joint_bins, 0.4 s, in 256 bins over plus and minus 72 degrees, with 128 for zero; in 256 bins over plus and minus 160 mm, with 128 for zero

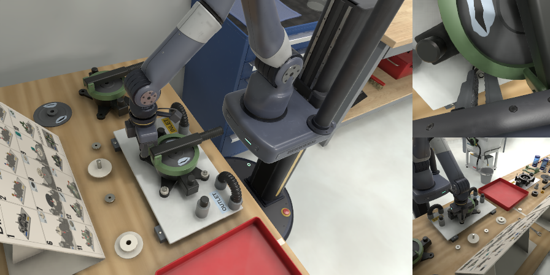R joints -1 41 94 0 46 9, 495 7 34, 0 0 -100, 14 99 0, 12. Torso joints 543. Base. Camera 709 546 740, -42 -53 -74, -86 50 13

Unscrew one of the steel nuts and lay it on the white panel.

128 128 128 128 128 39 19 128 128 128 128
